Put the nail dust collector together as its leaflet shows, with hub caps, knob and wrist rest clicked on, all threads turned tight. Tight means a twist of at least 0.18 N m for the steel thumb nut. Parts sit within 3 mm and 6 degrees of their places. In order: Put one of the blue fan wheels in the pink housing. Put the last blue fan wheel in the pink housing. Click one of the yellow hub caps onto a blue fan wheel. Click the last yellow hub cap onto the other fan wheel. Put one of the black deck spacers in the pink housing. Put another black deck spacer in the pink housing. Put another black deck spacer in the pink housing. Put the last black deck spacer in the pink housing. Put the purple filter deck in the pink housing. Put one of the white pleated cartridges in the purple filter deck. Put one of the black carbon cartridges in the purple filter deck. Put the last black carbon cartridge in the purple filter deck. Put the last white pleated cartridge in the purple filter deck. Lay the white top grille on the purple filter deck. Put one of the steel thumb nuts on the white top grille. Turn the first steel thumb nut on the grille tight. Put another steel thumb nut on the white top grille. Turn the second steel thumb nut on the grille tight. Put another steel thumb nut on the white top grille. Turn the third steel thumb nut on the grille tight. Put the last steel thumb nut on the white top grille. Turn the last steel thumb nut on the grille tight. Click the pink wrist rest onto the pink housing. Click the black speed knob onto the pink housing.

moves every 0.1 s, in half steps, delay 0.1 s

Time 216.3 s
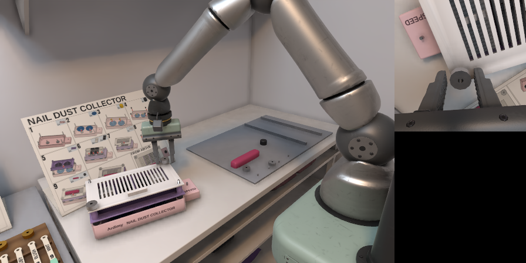C523 R469599428500600500407500463035e540485412

R500498500500416500500
R499500501500460500500
R500500500500492500485
hold
hold
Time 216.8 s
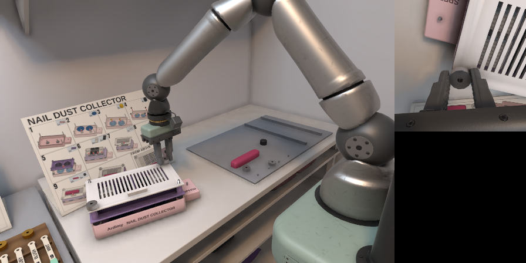C523 R469599428500600500428500431026e541486415

hold
R500500500500526500492
R500500500500570500500
R500500500500600500500
R500500500500608500500e488492464
R500500500500610500500
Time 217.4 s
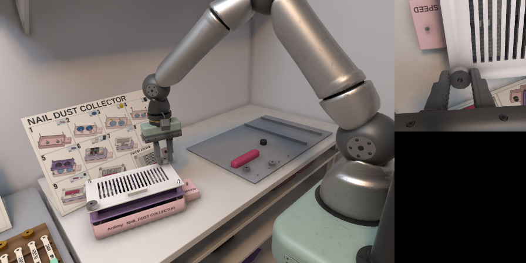C523 R469599428500600500402500481026e539485410

R500500500500610500500
R500500500500610500500
R500500500500608500500
R500500500500610500500
R500500500500610500500
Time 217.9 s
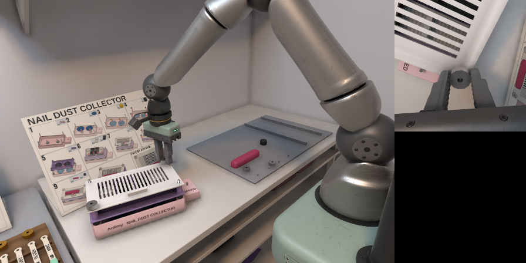C523 R469599428500600500435500576026e535484402

R500500500501608501500
R500500500501610501500
R500500500500610500500e485502464
R500500500500608500500
R499500501500610500500
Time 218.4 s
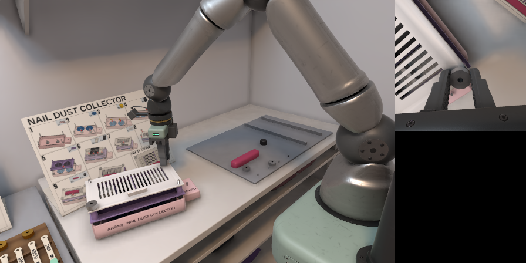C523 R469599428500600500534500594026e532484393

R499500501500610500500
R499500501500610500500
R499502501500610500500
R499502501500608500500
R501502501500608500500
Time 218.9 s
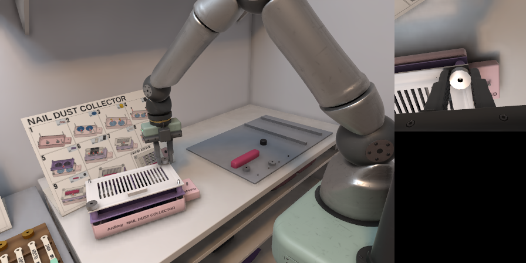C523 R469599428500600500599500516026e528486385

R501502501500610500500
R501502501500610500500e480514461
R501502501501610499500
R501502501501610499500
R501502501500610500500
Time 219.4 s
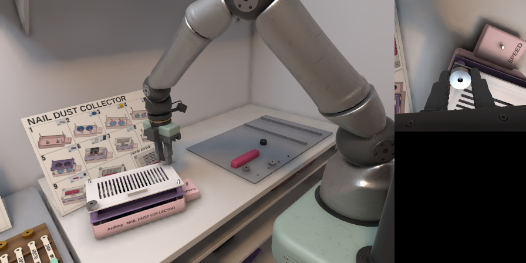C523 R469599428500600500563500422026e523489376

R501502501500608500500
R501502501500584500500
R501502501501540499500
hold
hold
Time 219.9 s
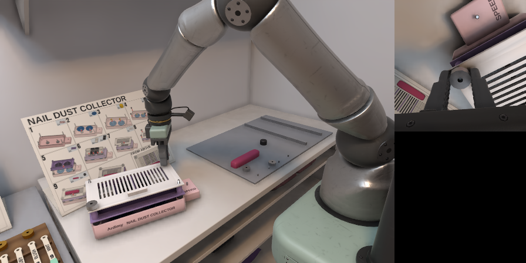C523 R469599428500600500497500400026e520492371

R501502501500500500510
R501502501500500500509
R500500500500492500500
R499498499501452499500
R500496500501410499500
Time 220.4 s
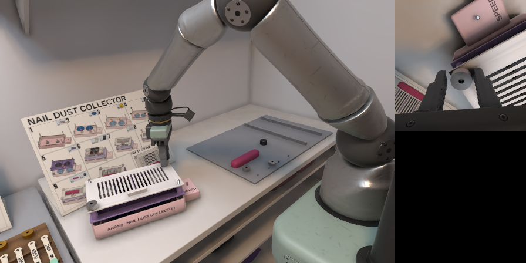C523 R469599428500600500505500400035e521491372

R500498500500394500500
R500500500500390500500
R500500500500390500500
R500498500500392500500
R500500500499392499500
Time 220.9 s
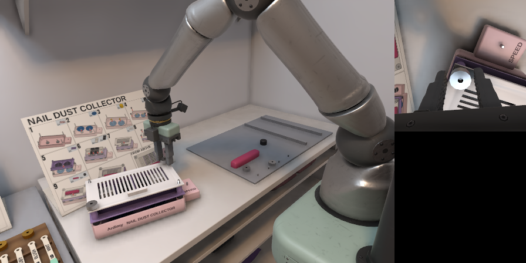C523 R469599428500600501592501462035e526486381

R500500500499390499500e512492527
R500500500500390500500
R499500499500392500500
R500500500500390500500
R500500500500390500500
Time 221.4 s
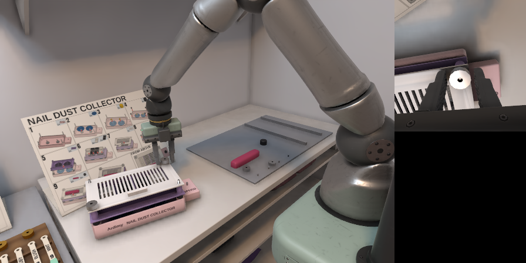C523 R469599428500600501585500553035e530484390

R500500500500392500500
R500500500500390500500
R500500500500390500500
R500500500500390500500
R500500500500392500500
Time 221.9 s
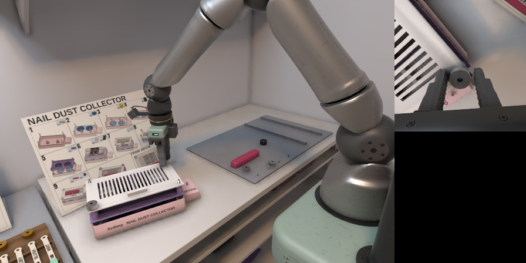C523 R469599428499600500495500600035e534484398

R500498500500392500500e508502523
R500500500500390500500
R500500500500390500500
R501500501500390500500
R500500500500390500500
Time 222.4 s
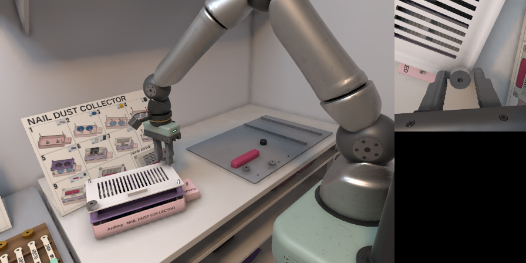C523 R469598428500600500411500545035e537484406

R500502500500392500500
R500502500500392500500
R500500500500390500500
R500498500500398500500
R500500500500438500500
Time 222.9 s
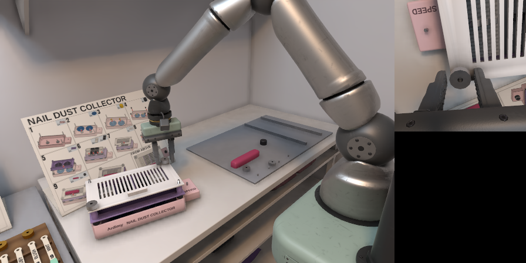C523 R469598428500600500416500445035e541486415

R501502499500480500485
hold
R500500500500500500500
hold
R500500500500508500492
